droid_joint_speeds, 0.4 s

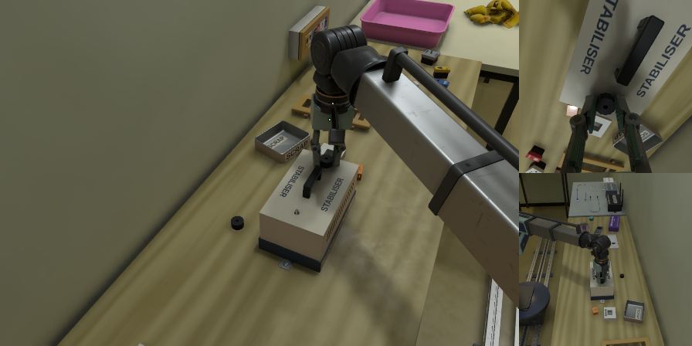R joints 39 98 174 174 0 -98 24, 672 -503 123, 0 0 -100, 89 45 0, 26. Torso joints 552. Camera 488 101 639, 37 -65 -67, -88 -47 -3

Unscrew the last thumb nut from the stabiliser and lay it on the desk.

[0.00, 0.00, 0.000, 0.000, 0.01, 0.00, -2.06, 1.00, 0.000]
